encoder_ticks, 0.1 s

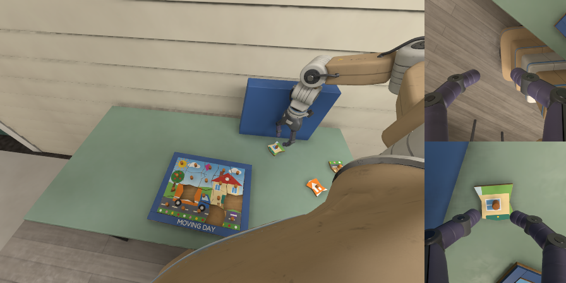R joints 92 73 -116 89 -64 0 -59, 316 -533 73, 0 0 -100, -97 26 0, 34, tips 0 -26 146, 0 25 147. L joints 143 41 -122 124 -73 34 -105, 319 287 327, 0 -1 -100, -4 -100 1, 35, tips 0 26 146, 0 -26 146. Torso joints 504. Base. Head -31 52. Camera 85 -41 627, 53 -32 -78, -52 -85 0
3091,2884,725,3063,1322,2053,1377,34,0,-26,146,0,25,147,3674,2517,662,3458,1216,2432,849,35,0,26,146,0,-26,146,504,0,0,2048,1691,2634

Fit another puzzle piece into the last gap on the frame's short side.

3049,2864,720,3048,1367,2048,1383,22,0,-20,146,0,19,147,3674,2517,662,3457,1216,2432,849,36,0,27,146,0,-26,146,504,0,0,2048,1691,2634
